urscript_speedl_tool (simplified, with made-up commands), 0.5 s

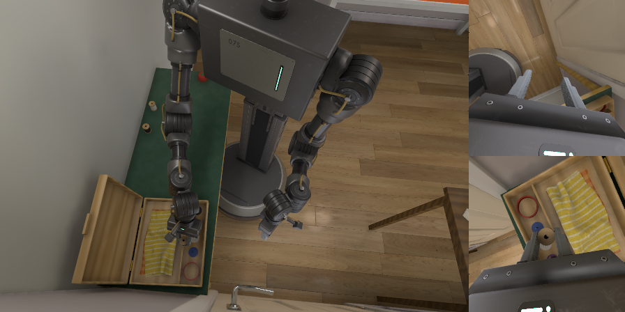R -154 1046 138, -12 90 -41, -96 -1 27, 30. L 165 1047 177, 1 98 -22, -63 -16 -76, 60. Base. Camera 1155, 3 91 42, 100 -3 0

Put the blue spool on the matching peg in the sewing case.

right: speedl(in_tool([0.014, -0.052, 0.061, 0.04, 0.01, -0.07]), a=5)
right: rq_move(204)
left: speedl(in_tool([0.000, 0.000, 0.000, 0.00, 0.00, 0.00]), a=5)
left: rq_move(117)
set_base([0.000, 0.000, 0.000])
